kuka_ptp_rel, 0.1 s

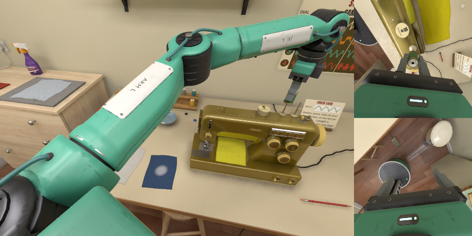R joints 140 84 -124 127 -76 100 -137, 403 -415 318, 0 0 -100, 0 -100 0, 110. L joints 105 4 -95 46 -77 97 -53, 749 26 361, 0 -1 -100, 100 -9 0, 29. Torso joints 610. Base. Head 36 39. Camera 124 48 662, 63 46 -63, 59 -81 0

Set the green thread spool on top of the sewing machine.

L: PTP_REL {A1 -0.28, A2 0.17, A3 -0.07, A4 0.42, A5 -0.12, A6 -0.32, A7 0.20}
L: GRIP(14.8)
